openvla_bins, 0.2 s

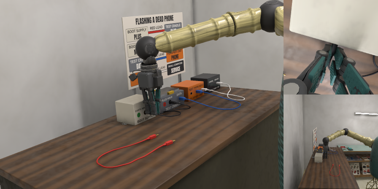R 42 56 1224, 9 97 23, 67 -24 71, 10. Base. Camera 400, -8 -97 -24

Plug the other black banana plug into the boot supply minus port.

126 127 129 128 128 128 0 128 128 128
